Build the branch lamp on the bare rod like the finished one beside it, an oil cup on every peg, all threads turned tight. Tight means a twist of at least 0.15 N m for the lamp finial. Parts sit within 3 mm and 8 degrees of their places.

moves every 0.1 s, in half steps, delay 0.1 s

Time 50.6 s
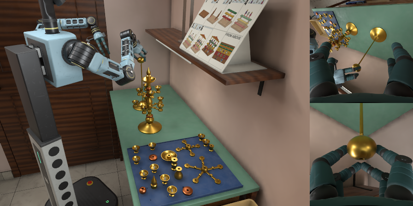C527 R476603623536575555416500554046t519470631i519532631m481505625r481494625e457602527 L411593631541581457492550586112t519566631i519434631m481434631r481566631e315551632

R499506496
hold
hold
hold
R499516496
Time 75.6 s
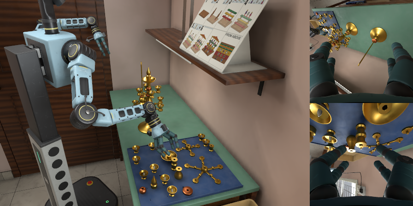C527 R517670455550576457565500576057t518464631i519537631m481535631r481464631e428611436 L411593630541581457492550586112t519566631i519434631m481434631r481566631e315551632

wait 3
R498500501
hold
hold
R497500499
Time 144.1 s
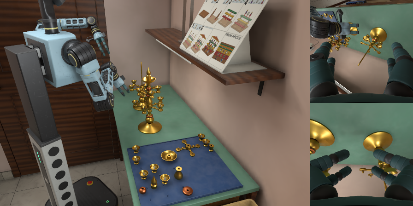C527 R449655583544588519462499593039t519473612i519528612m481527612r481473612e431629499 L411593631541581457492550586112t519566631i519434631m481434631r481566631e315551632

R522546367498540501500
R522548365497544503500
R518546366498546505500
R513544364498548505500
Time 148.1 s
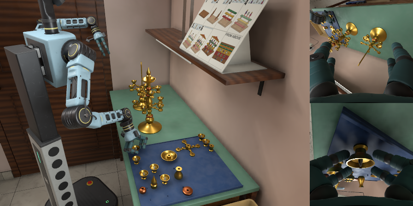C527 R477694479538586467565500576036t519474611i519526611m481526611r481474611e421614438 L411593631541581457492550586112t519566631i519434631m481434631r481566631e315551632

R499500498t500504498i500496498m500497498r500503498
R501502497500498500500
Rt500504499i500496499
R501502497500496500500t500505500i500495500m500496500r500504500
R499500498500496500500t500505500i500495500m500495500r500505500
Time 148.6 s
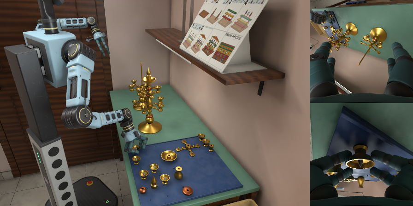C527 R477694479538586468565500576029t519478609i519523609m481523609r481477609e421614438 L411593631541581457492550586112t519566631i519434631m481434631r481566631e315551632

R499500498500496500500t500505500i500495500m500495500r500505500
R500500500500496500500t500505500i500495500m500495500r500505500
Rt500505500i500495500m500495500r500505500
Rt500499500i500500499m500495500r500505500
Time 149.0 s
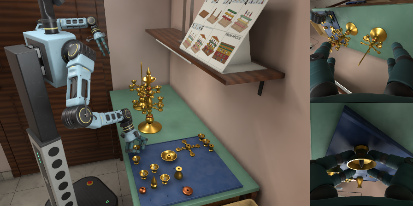C527 R478694479539586468563500578018t519483609i519518609m481518609r481482609e421613437 L411593630541581457492550586112t519566631i519434631m481434631r481566631e315551632

Rt500499500i500501500m500495500r500505500
Rm500495500r500505500
Rt500502499i500498499m500499499r500501499
Rt500503498i500495498m500498498r500502498
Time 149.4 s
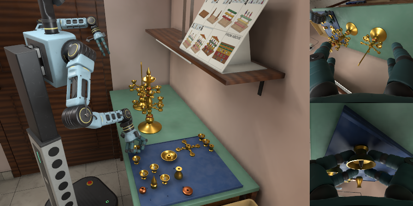C527 R478694479539586468562500578019t519482610i519518609m481512609r481487609e421613437 L411593631541581457492550586112t519566631i519434631m481434631r481566631e315551632

R499496498i500496498
R497476499t500503499i500496498
R496454501502498499500
R492436513502490499500
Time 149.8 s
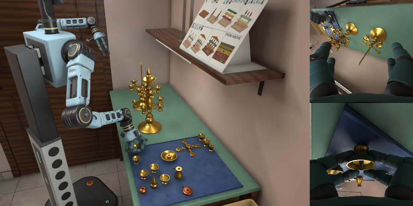C527 R478692479539587469562500578016t519484609i519516609m481512607r481488607e421613437 L411593631541581457492550586112t519566631i519434631m481434631r481566631e315551632

R486432526501482502500
R476442547501472502500i500496498m500499500r500501500
R468456565501464502500t500503498i500495497m500498499r500502499
R461474580501458502500t500504498e525506506
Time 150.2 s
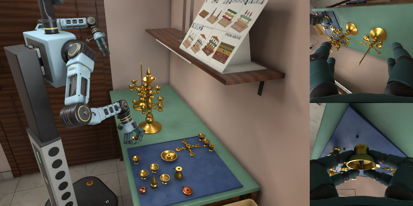C527 R475682485542587474553500585016t519484609i519516609m481511607r481489607e422609433 L411593630541581457492550586112t519566631i519434631m481434631r481566631e315551632

R458486591500454500500t500504497i500494496m500498498r500502498e526518518
R458496602499452498500t500504497i500493496m500498498r500502498
R456500609498452494500m500498499r500502499
R455500618499454490500t500504498
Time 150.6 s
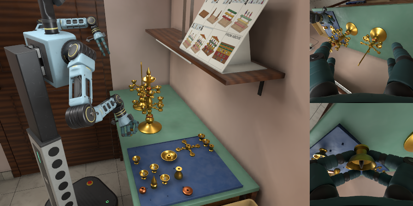C527 R468679501548587485529500596015t519485608i519516609m481509606r481491606e425612436 L411593631541581457492550586112t519566631i519434631m481434631r481566631e315551632

R455498624499456485500
R455490631500458483500
R458482632501458480500
R461468629502460482500
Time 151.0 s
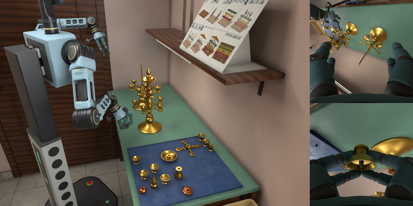C527 R461678523557582497504501600015t519485609i519516609m481508605r481492605e426621447 L411593631541581457492550586112t519566631i519434631m481434631r481566631e315551632

R463456622503460484500
R466436614504460488500
R472422606504460492500
R481410600503460497500
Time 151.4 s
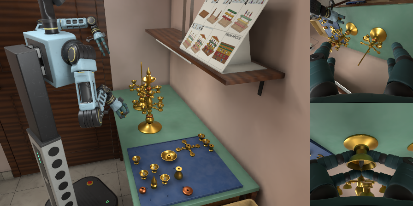C527 R456670544563576512480501598015t519485609i519516609m481508605r481492605e426627460 L411593631541581457492550586112t519566631i519434631m481434631r481566631e315551632

R490406597500458500500
R508412599499458504500
R524420604499458504500
R547438608498462507500
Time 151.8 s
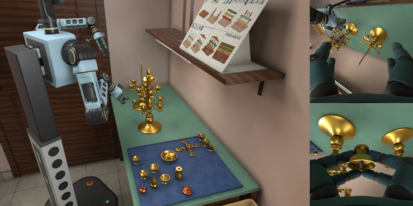C527 R455655562558577527457501590015t519485609i519516609m481508605r481492605e430630471 L411593631541581457492550586112t519566631i519434631m481434631r481566631e315551632

R562454609497464510500
R579472608493470511500
R588484604492476513500
R593496600492482513500
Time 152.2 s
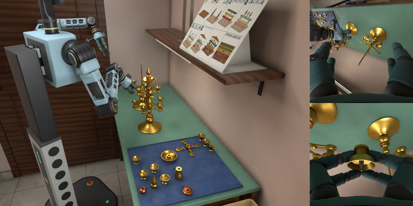C527 R465648581548581535440501580015t519485609i519516609m481508605r481492605e438630488 L411593631541581457492550586112t519566631i519434631m481434631r481566631e315551632

R592504597492488513500
R580514586493492511500
R560522574494496508500
R538526552498498505500
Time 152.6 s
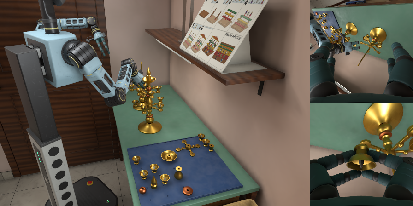C527 R479648596540585534434501575015t519485609i519516609m481508605r481492605e447623505 L411593631541581457492550586112t519566631i519434631m481434631r481566631e315551632

R518526532
hold
R502510499
R501504496t500503498i500495497m500501500r500499500
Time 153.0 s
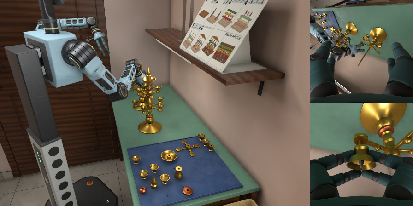C527 R483653604538587533434501575015t519485609i519516609m481508605r481492605e448620512 L411593631541581457492550586112t519566631i519434631m481434631r481566631e315551632

Rt500502499i500497499m500503502r500497502
Ri500498499
Rm500503502r500497502
Rt500502499i500497498
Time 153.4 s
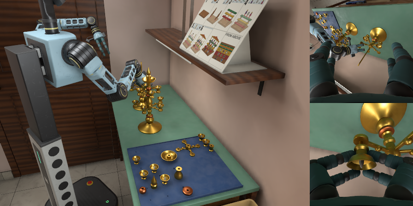C527 R483653604538586533434500575016t519484609i519516609m481510607r481490607e448620512 L411593631541581457492550586112t519566631i519434631m481434631r481566631e315551632

R501498496
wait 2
R503500497
R503504497
R503508497
R501512496
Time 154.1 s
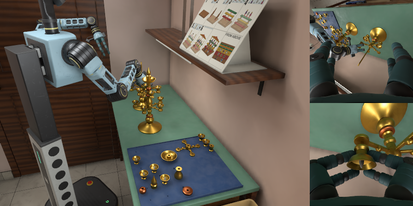C527 R484653604538586533434500575016t519484609i519516609m481511607r481489607e448620512 L411593631541581457492550586112t519566631i519434631m481434631r481566631e315551632

R501514496
R499514496
R501512497
R501508497
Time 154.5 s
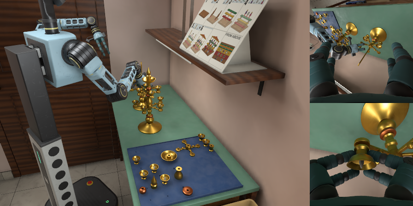C527 R484656604538586533434500575016t519484609i519516609m481511607r481489607e448620511 L411593631541581457492550586112t519566631i519434631m481434631r481566631e315551632

R501504497
hold
R499500496
hold
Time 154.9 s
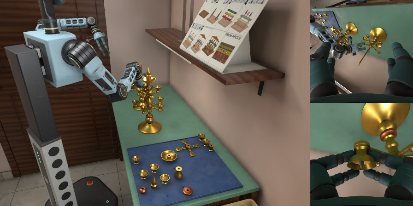C527 R484657604538586533434500575016t519484609i519516609m481511607r481489607e448620511 L411593631541581457492550586112t519566631i519434631m481434631r481566631e315551632

hold
R479498495
R456498495
R432500499
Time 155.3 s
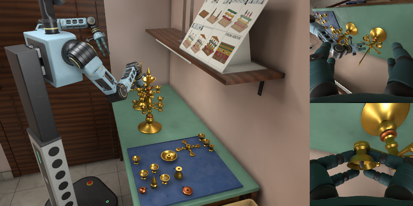C527 R483657604538587533434500575016t519484609i519516609m481511607r481489607e447621511 L411593631541581457492550586112t519566631i519434631m481434631r481566631e315551632

R420498509
R416500526
R421500539
R432500552
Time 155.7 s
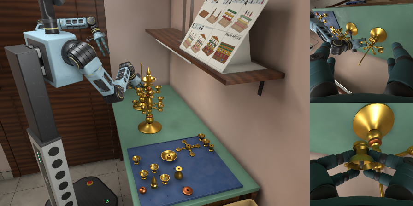C527 R471657605538586533434500575016t519484609i519516609m481511607r481489607e442622512 L411593631541581457492550586112t519566631i519434631m481434631r481566631e315551632

R441498561
R458498560
R472498552
R485498531
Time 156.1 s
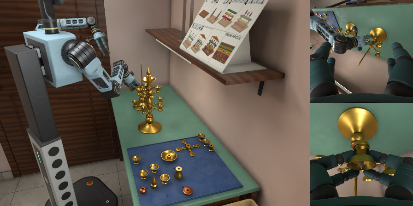C527 R460657615538586533434501575016t519484609i519516609m481511607r481489607e437619521 L411593631541581457492550586112t519566631i519434631m481434631r481566631e315551632

R492498513
R498498501
hold
hold
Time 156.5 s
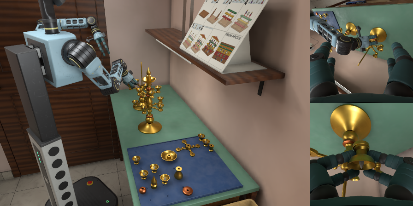C527 R459657620538587533434501575016t519484609i519516609m481511607r481489607e436617525 L411593631541581457492550586112t519566631i519434631m481434631r481566631e315551632

R501498497500502500500t500501500
R501498497500504500500i500499500
R501498496500506500500t500499500i500501500m500501500r500499500
R501498496500506500500t500497500i500504500m500504500r500496500
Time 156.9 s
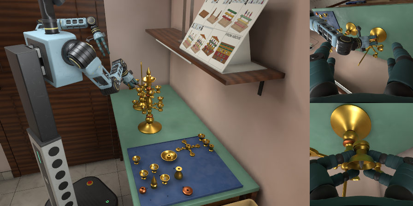C527 R459657620538587532435501576016t519484609i519517609m481511607r481489608e436616525 L411593631541581457492550586112t519566631i519434631m481434631r481566631e315551632

R501498496500506500500t500495499i500505499m500506500r500494500
R498496494t500487503i500512503m500514503r500486503
R483490483500504500500t500490503i500509503m500513504r500487504
R466482470t500494503i500506503
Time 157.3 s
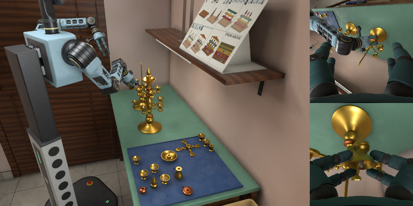C527 R459657620539587531437501578032t519476610i519524610m481519609r481481609e435616526 L411593631541581457492550586112t519566631i519434631m481434631r481566631e315551632

R450472456i500502501
R444466446
R452470432501506502500
R466482417499510503500
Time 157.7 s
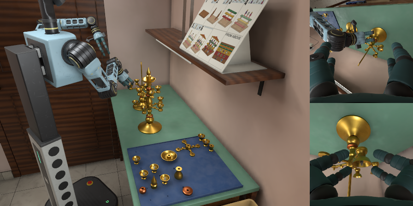C527 R452653614539587531438500578039t519473612i519527612m481527611r481473611e433620521 L411593631541581457492550586112t519566631i519434631m481434631r481566631e315551632

R486502395498518505500
R502518376496526506500
R513532366494532506500
R519538364493536509500
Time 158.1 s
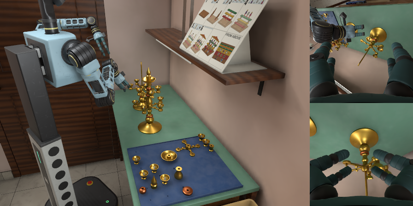C527 R448653595540588526447499585039t519473612i519527612m481527611r481473611e431626510 L411593631541581457492550586112t519566631i519434631m481434631r481566631e315551632

R519544364491540512500
R517546364492542513500
R515548363494544513500
R510546362494546513500
